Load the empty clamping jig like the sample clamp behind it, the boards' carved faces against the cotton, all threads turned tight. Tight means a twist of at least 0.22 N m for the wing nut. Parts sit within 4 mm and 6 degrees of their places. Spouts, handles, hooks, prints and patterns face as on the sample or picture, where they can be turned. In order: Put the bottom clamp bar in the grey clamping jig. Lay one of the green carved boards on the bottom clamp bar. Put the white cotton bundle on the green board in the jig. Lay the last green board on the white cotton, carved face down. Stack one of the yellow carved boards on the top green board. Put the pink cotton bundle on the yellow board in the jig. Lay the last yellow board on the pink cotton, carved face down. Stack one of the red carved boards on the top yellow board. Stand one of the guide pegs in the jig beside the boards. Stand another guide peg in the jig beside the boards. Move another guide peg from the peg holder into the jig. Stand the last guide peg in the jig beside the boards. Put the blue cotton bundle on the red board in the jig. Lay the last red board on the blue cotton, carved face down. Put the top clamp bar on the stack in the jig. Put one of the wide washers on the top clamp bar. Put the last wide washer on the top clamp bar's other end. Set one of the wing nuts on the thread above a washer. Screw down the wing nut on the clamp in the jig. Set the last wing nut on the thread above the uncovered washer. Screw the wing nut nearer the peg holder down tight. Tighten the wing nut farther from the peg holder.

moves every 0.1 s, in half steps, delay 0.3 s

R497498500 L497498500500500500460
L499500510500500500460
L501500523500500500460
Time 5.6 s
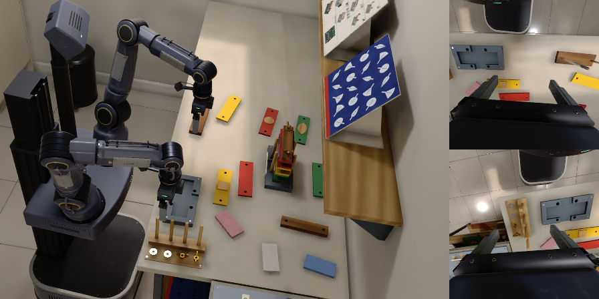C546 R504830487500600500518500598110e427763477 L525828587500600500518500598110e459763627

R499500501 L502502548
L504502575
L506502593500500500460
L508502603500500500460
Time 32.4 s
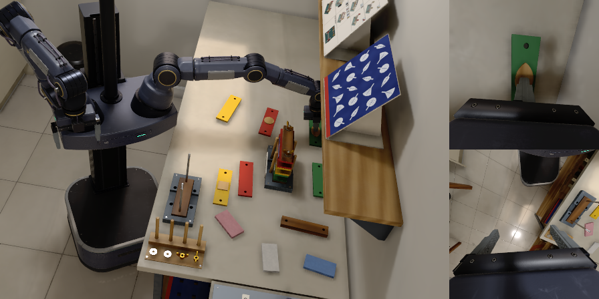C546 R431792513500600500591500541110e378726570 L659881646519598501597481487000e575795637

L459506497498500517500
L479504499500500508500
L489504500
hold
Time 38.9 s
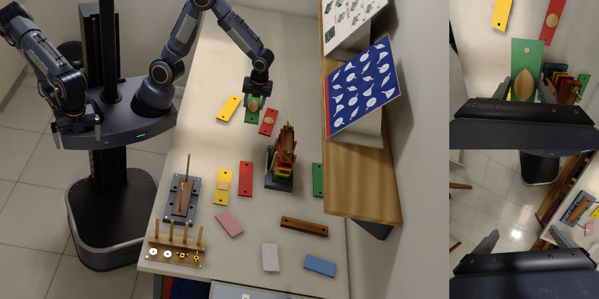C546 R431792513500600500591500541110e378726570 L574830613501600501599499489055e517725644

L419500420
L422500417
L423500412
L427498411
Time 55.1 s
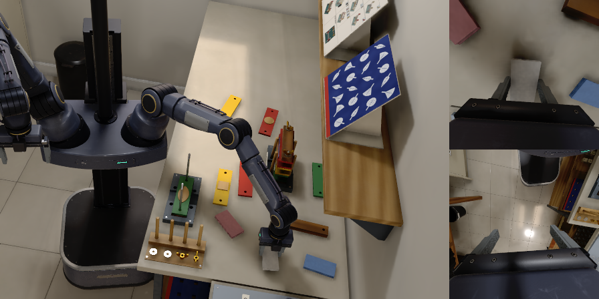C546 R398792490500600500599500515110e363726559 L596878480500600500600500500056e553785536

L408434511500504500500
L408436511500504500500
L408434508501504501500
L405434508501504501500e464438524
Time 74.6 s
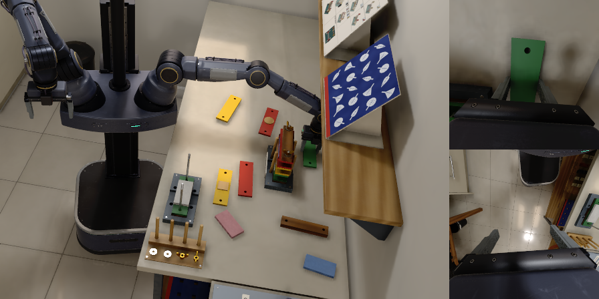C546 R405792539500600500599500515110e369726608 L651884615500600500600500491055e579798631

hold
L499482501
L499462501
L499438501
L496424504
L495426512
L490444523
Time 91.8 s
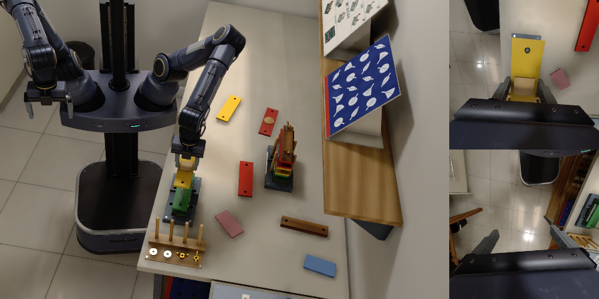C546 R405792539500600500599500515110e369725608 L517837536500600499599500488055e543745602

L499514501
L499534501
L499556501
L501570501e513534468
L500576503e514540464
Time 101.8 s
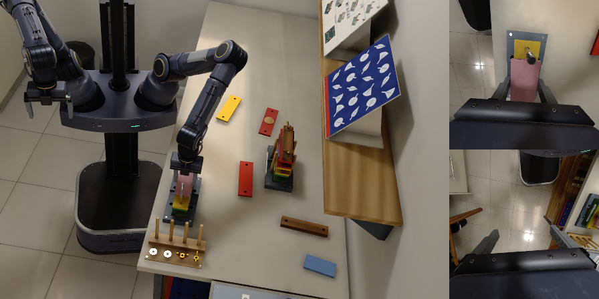C546 R405792539500600500599500515110e369725608 L517859536501600500599499489056e546755592

hold
hold
hold
L500498500500500500512
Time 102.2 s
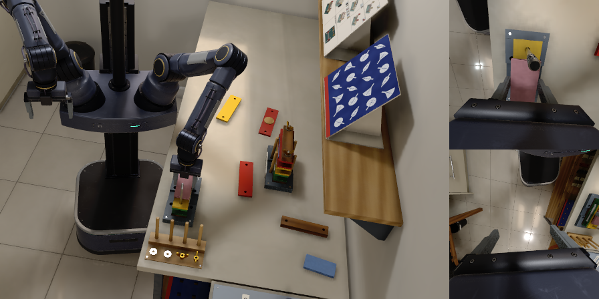C546 R405792539500600500599500515110e369725608 L517862536500600500599500489056e547756591

hold
L499500501
hold
hold
hold
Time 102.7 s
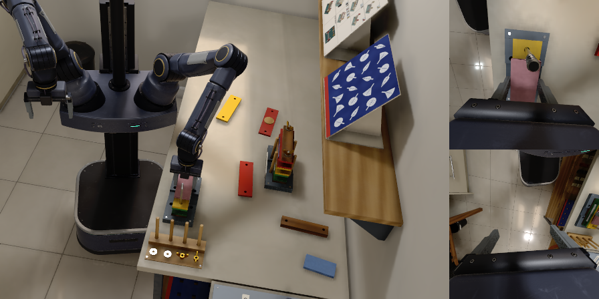C546 R405792539500600500599500515110e369725608 L518862536500600500599500489056e547756591

L500488503
L500472503
L502448510500500500504
L507426522
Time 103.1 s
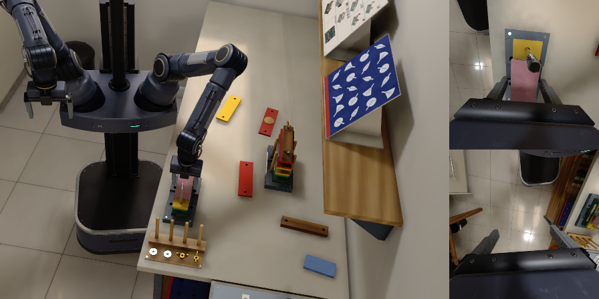C546 R405792539500600500599500515110e369725608 L517862536500600500599500489068e546756591

L511408535499502501500e497450568
L515398546e492444582
L516406553500504500500e485446584
L518422560e479450581
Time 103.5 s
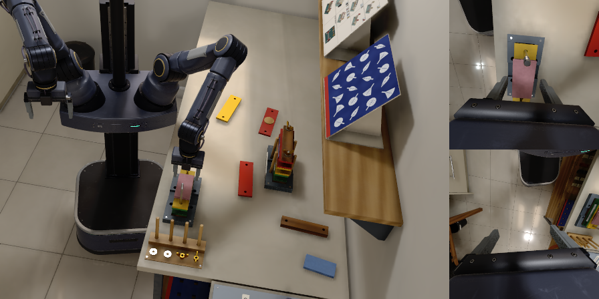C546 R405792539500600500599500515110e369725608 L519848540500600500599500488072e545748601

L521458571501504499500
L529494589500504500500
L534520605500506500500
L537530608501506501500
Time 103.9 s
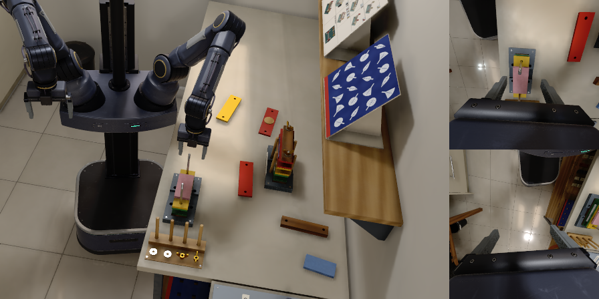C546 R405792539500600500599500515110e369725608 L523832552500600500599499486072e542737618

L534534605501506501500
L534534605500506500500
L535534609500506500500
L534534611501506499500
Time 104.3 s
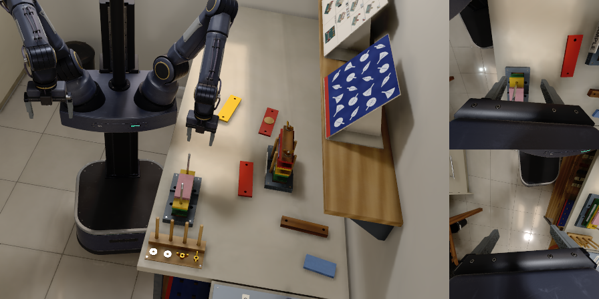C546 R405792539500600500599500515110e369725608 L530838573500600500598500481072e533730634

L532532606501506499500
L535534609500508500500
L535532606500508500500
L535534609
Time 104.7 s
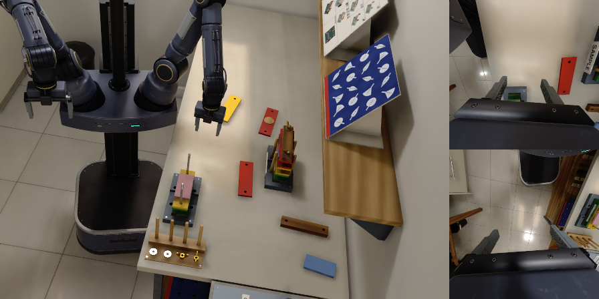C546 R405792539500600500599500515110e369725608 L537845595500600500597500477072e522725641

L534534608501506499500
L535534609501508499500
L535534609500508500500
L535534606500508500500
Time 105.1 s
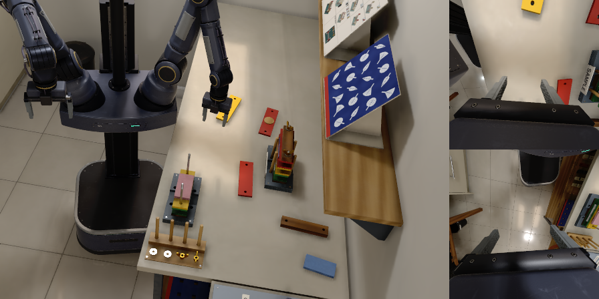C546 R405792539500600500599500515110e369725608 L544853617500600499596500474072e519724641

L537534608
L535534609503506500500
L537534608503508500500
L535534609500510500500e557536545
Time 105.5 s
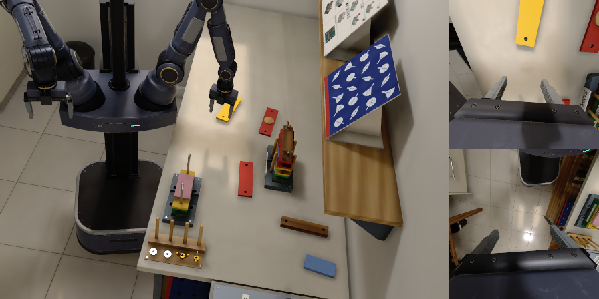C546 R405792539500600500599500515110e369725608 L552860639500600499595500469072e527727641

L534534605500508500500e547536558
L532534601500506500500
L526534581501506499500
L515532549
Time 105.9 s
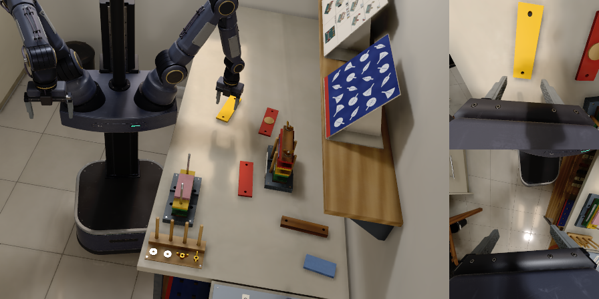C546 R405792539500600500599500515110e369725608 L559867661499600499593500465072e539734649

L505526521
hold
L499502501
hold
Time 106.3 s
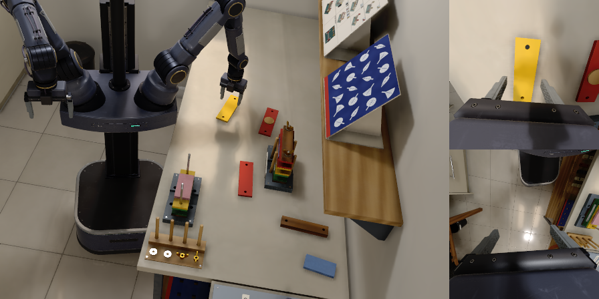C546 R405792539500600500599500515110e369726608 L563874672500600500593500462072e545740657

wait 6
L499500499
hold
hold
hold
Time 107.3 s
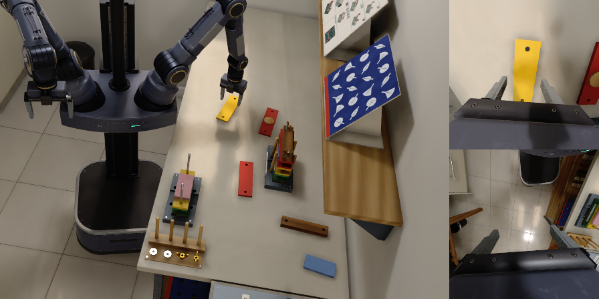C546 R405792539500600500599500515110e369726608 L563874672500600500593500462072e545741658

L500510500
L500520500
L499532499
L499538499
L501536499
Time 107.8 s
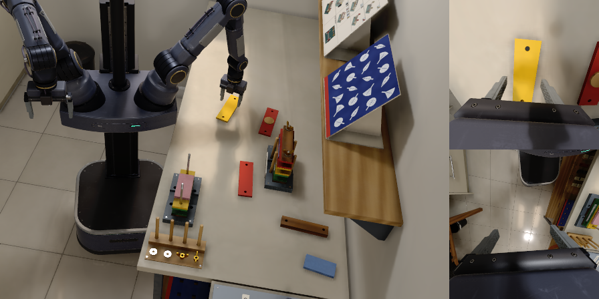C546 R405792539500600500599500515110e369726608 L563876672500600500593500462072e547742659

L501526499
L500514500
hold
hold
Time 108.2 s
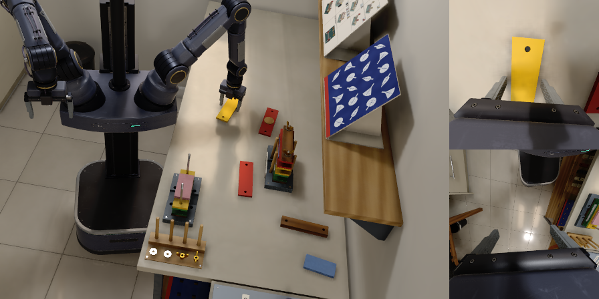C546 R405792539500600500599500515110e369726608 L563883672500600500593500462072e551748662

L497498500500500500468
hold
hold
hold
hold
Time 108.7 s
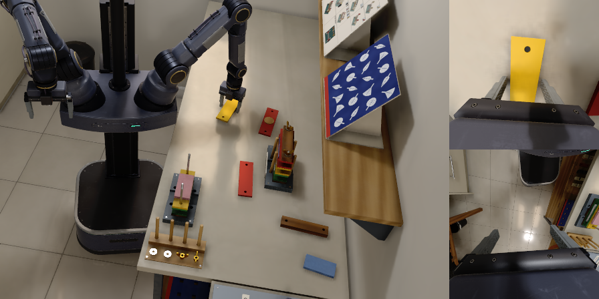C546 R405792539500600500599500515110e369726608 L563884672500600500593500462072e552749663

hold
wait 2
L497484497
L495468487
L486454460500498500500
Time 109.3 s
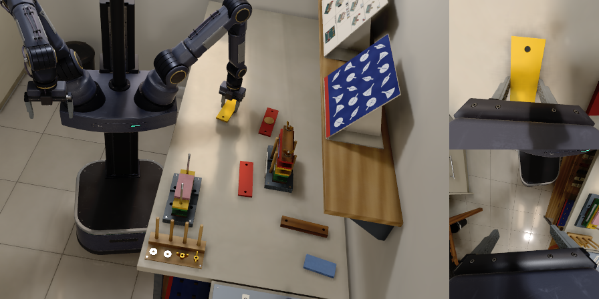C546 R405792539500600500599500515110e369726608 L563884672500600500593500462055e552749663

L476448432500496500500
L470446412500494500500
L467448404500494500500
L467450404499494501500
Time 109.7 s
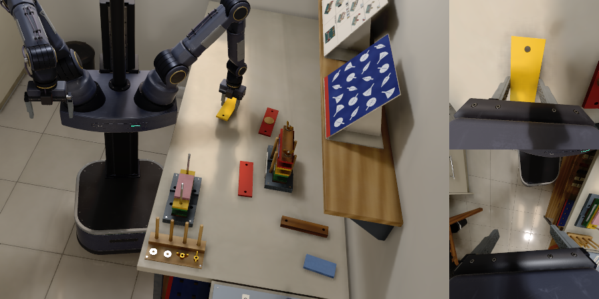C546 R405792539500600500599500515110e369726608 L561877666500600500593500463055e547741654

L465448402499494501500
L466448401499494501500
L465448399499494501500
L467450404500494500500
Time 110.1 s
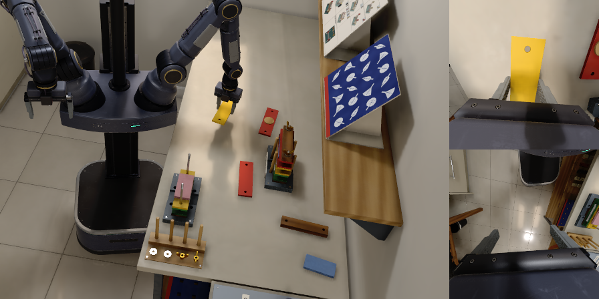C546 R405792539500600500599500515110e369726608 L555867647500600500594500467055e535731641

L467450404499494499500
L466448401499494499500
L465448402499494501500
L466450401499494501500
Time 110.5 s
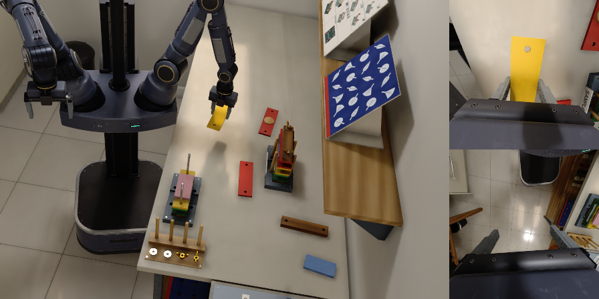C546 R405792539500600500599500515110e369726608 L548856627500600501595500470055e521725642

L466450401499492501500
L465450399499492501500
L465448399499494501500
L465450399499494501500
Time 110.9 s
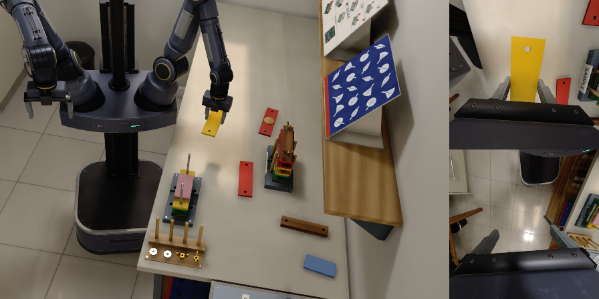C546 R405792539500600500599500515110e369726608 L541846607500600501597500474055e517724645

L466454401499494501500
L465464399499494501500
L465476397499494501500
L463486392499494501500
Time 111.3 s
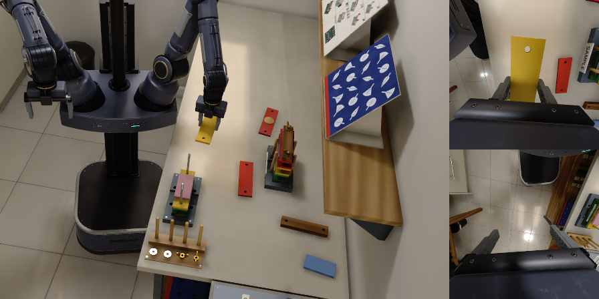C546 R405792539500600500599500515110e369726608 L534836586500600501598500479055e522725642

L463492392499494501500
L463494392499494499500
L462496394499494499500
L465496402497494500500
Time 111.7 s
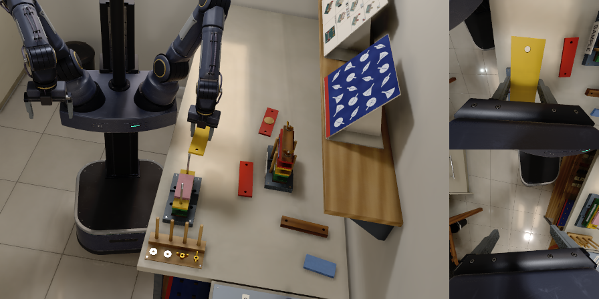C546 R405792539500600500599500515110e369726608 L527831564499600501599501483055e532730627

L468498408499494501500
L478508436
L486520465500498500500
L495520490
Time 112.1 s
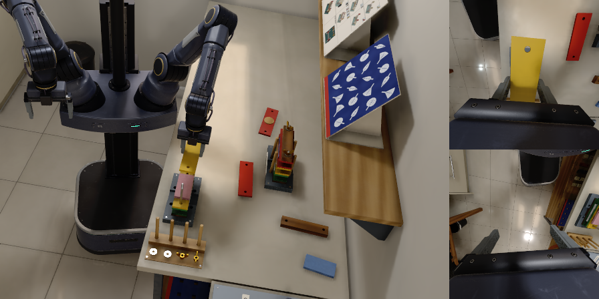C546 R405792539500600500599500515110e369725608 L520831542500600500599500487055e536737608

L499516499
L500510503
L500504503
hold
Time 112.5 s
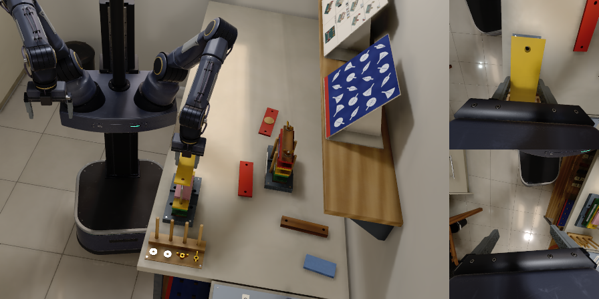C546 R405792539500600500599500515110e369725609 L517834535499600500599501489055e536740602

hold
hold
L500498503
hold
hold
L500498503
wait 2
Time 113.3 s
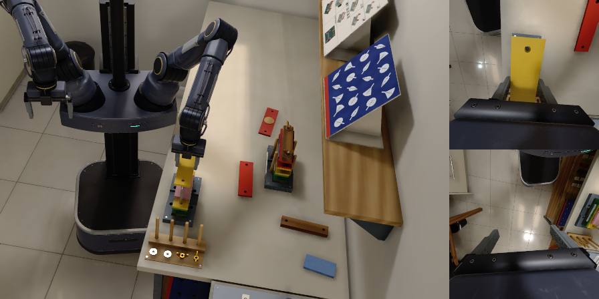C546 R405792539500600500599500515110e369725608 L517835535499600500599501489055e536740602

L500500503
L500506503
L500510503
L500510503
L500510503
L499508501
hold
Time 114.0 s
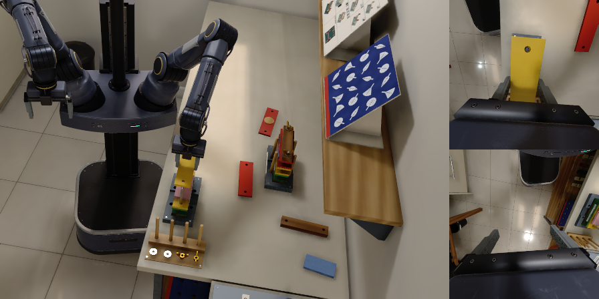C546 R405792539500600500599500515110e369725608 L518837535499600500599501489055e536740602

hold
L500498503
hold
L500506503e508506497
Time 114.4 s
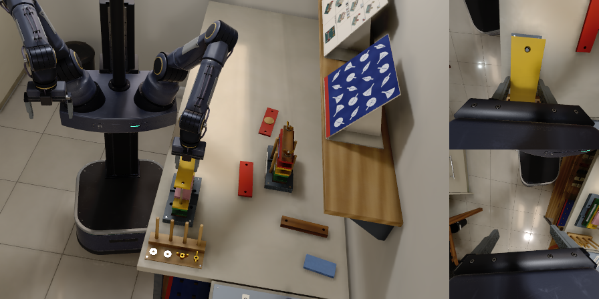C546 R405792539500600500599500515110e369725608 L517838535499600500599501489055e536741601

L499522501
L499542501
L499562501
L500574503499500499500
L500572503
L500556503
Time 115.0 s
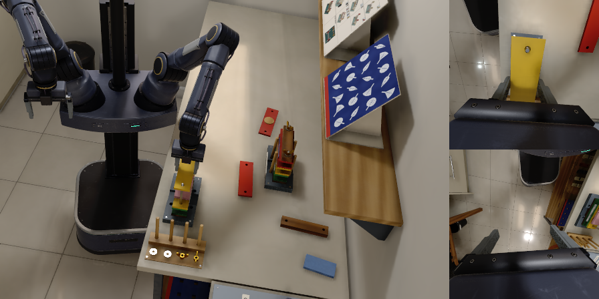C546 R405792539500600500599500515110e369725608 L517844535499600500599501489055e538744597

L499536501
L499518501
L499506501
hold
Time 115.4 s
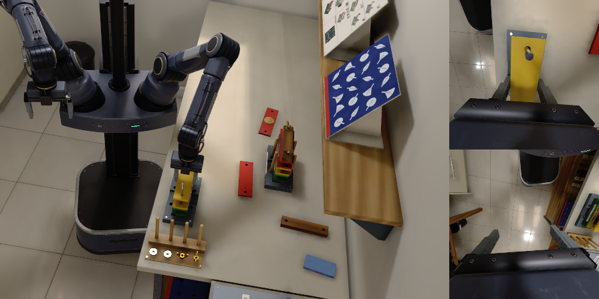C546 R405792539500600500599500515110e369725608 L518858535500600500599500489055e539749591

hold
L500498503500500500512
hold
hold
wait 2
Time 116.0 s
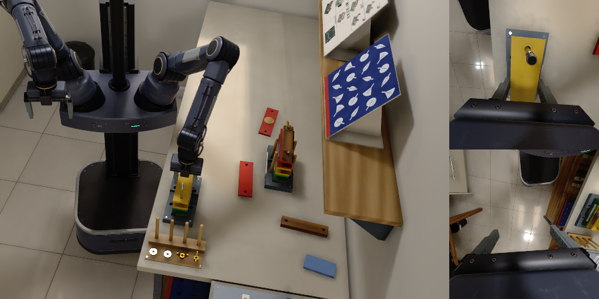C546 R405792539500600500599500515110e369725608 L517860535500600500599500489055e539749591

hold
L499492501
L499476501
L503454506500500500505
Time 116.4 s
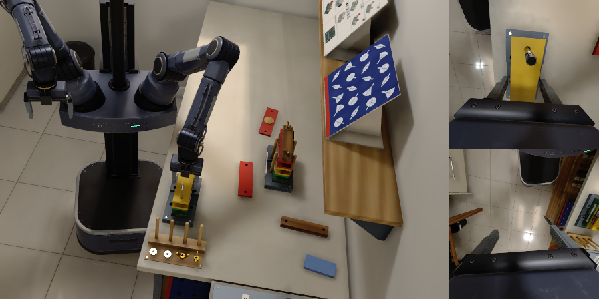C546 R405792539500600500599500515110e369725608 L518860536500600500599500489067e539749591

L512428517
L521412530
L527404541500502500500
L533412547
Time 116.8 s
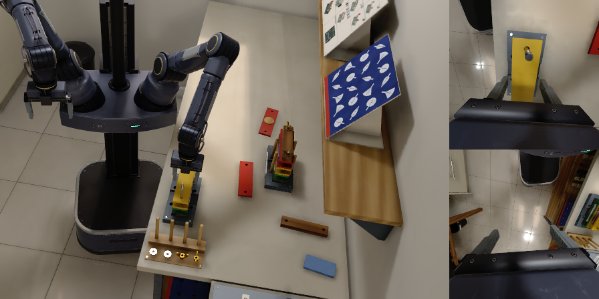C546 R405792539500600500599500515110e369725608 L518851537500600500599500489067e538745596

L537434554500502500500
L545460563500502500500
L557486577500502500500
L563506585500504500500
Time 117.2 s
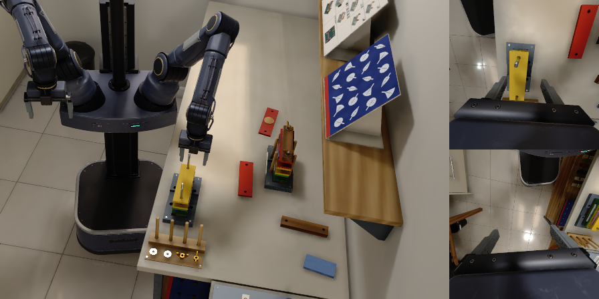C546 R405792539500600500599500515110e369725608 L525834546500600499599500487072e537735613

L566522588
L563530588501504501500
L564534590
L564534590501504499500
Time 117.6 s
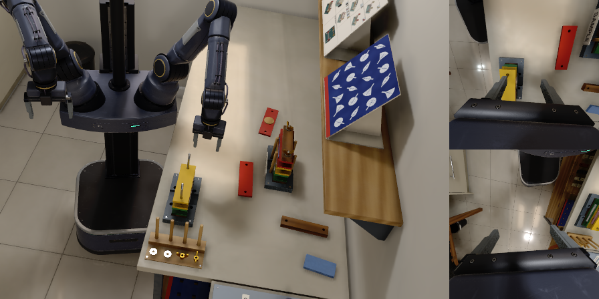C546 R405792539500600500599500515110e369725608 L537834562500600499599500485072e534731627

L564532590
L564532590500504500500
L564532587500504500500
L567534589
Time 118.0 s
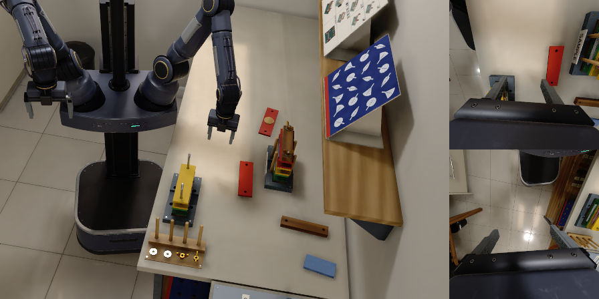C546 R405792539500600500599500515110e369725608 L551841580500600500598500483072e531729634

L564534590501504499500
L563532588
L563532588499504499500
L563532585499504499500e530518512
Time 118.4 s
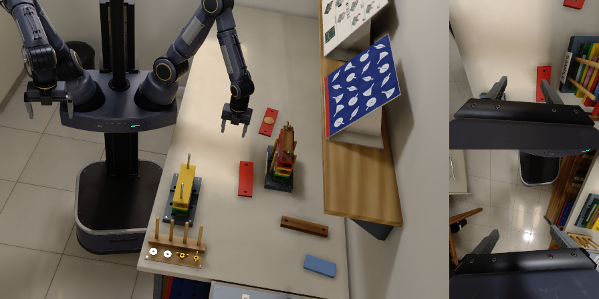C546 R405792539500600500599500515110e369725608 L564849598499600500598501480072e532729636

L563534588
L563532588501504499500
L564532590501504499500
L564532587500504500500
